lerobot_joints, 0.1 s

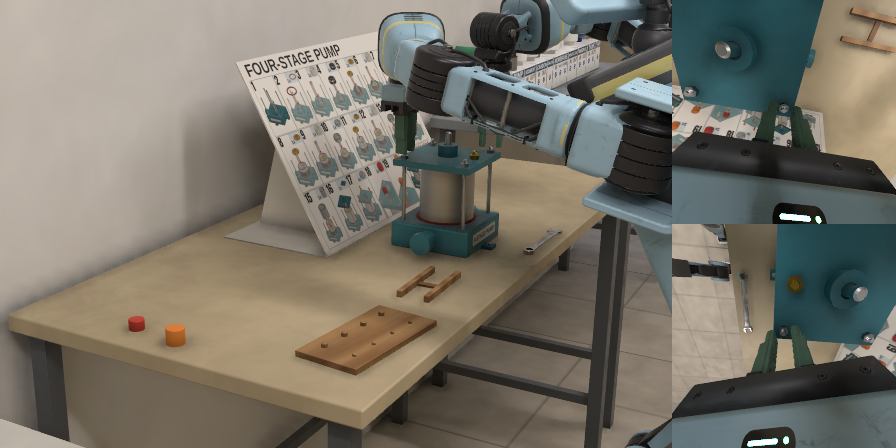R joints 145 38 -104 112 -69 85 143, 450 -154 197, -1 -1 -100, 95 31 -1, 21. L joints 130 -1 -91 59 -79 95 -122, 572 -30 197, 0 0 -100, 3 100 0, 21. Torso joints 392. Base. Camera -266 1669 638, 48 -82 -30, -86 -50 0
{"right_j1.pos": 144.6, "right_j2.pos": 37.7, "right_j3.pos": -104.4, "right_j4.pos": 111.6, "right_j5.pos": -69.4, "right_j6.pos": 85.3, "right_j7.pos": 142.5, "right_grip.pos": 19, "left_j1.pos": 130.1, "left_j2.pos": -0.8, "left_j3.pos": -91.4, "left_j4.pos": 58.5, "left_j5.pos": -79.0, "left_j6.pos": 95.3, "left_j7.pos": -122.3, "left_grip.pos": 19, "t1.pos": 392.1, "forward.pos": 0.0, "left.pos": 0.0, "turn_left.pos": 0.0}

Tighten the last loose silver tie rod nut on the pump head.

{"right_j1.pos": 144.8, "right_j2.pos": 37.4, "right_j3.pos": -102.6, "right_j4.pos": 108.0, "right_j5.pos": -68.4, "right_j6.pos": 88.2, "right_j7.pos": 133.0, "right_grip.pos": 19, "left_j1.pos": 131.9, "left_j2.pos": 1.8, "left_j3.pos": -90.6, "left_j4.pos": 63.9, "left_j5.pos": -77.5, "left_j6.pos": 96.2, "left_j7.pos": -113.7, "left_grip.pos": 19, "t1.pos": 392.0, "forward.pos": 0.0, "left.pos": 0.0, "turn_left.pos": 0.0}
